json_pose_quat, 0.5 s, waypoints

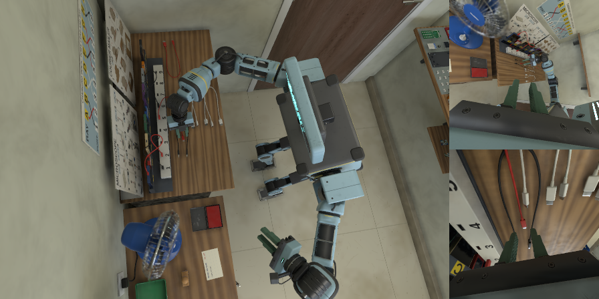R 604 -169 50, -2 34 -94, -100 -5 0, 27. L 430 345 430, 39 -75 -53, -35 -66 67, 22. Base. Camera 669 304 1436, -17 -25 -95, -97 22 11
{"right": {"position": [0.604, -0.169, 0.050], "rotation": [0.118, -0.713, 0.679, 0.125], "gripper": 0.027}, "left": {"position": [0.430, 0.345, 0.430], "rotation": [0.407, 0.872, -0.079, 0.261], "gripper": 0.022}, "base": [0.000, 0.000, 0.000]}

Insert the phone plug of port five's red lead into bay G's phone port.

{"right": {"position": [0.602, -0.173, 0.011], "rotation": [0.096, -0.709, 0.692, 0.099]}}
